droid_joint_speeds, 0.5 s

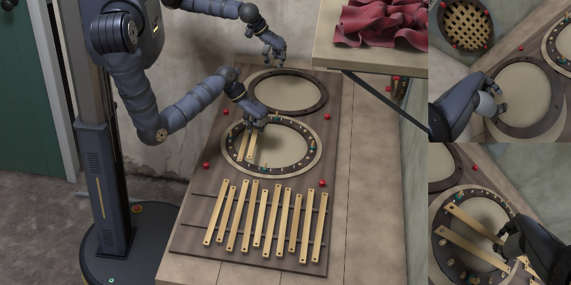R joints 11 0 -52 96 -26 -87 51, 433 17 72, -1 -15 -99, 100 -6 0, 5, tips 15 33 124, 16 61 125, 7 45 63, -10 43 56, -22 42 51. L joints -6 49 -7 110 35 -57 20, 468 363 124, 0 0 -100, -100 6 0, 12, tips 15 -28 124, 15 -66 126, 6 -44 74, -10 -40 66, -21 -39 60. Torso joints 860. Base. Camera 541 -1525 1285, -12 76 -63, 99 15 -1

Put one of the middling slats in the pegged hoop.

[-0.01, -0.03, -0.01, -0.18, -0.03, 0.14, 0.08, 1.00, 0.000, 0.000, 0.000, 0.000, 0.000, 0.000, 0.000, 0.000, 0.000, 0.000, 0.000, 0.000, 0.000, 0.000, 0.000, 0.00, 0.00, 0.00, -0.01, 0.00, 0.00, 0.00, 0.88, 0.000, 0.000, 0.000, 0.000, 0.000, 0.000, 0.000, 0.000, 0.000, 0.000, 0.000, 0.000, 0.000, 0.000, 0.000, 0.000, 0.000, 0.000, 0.000]
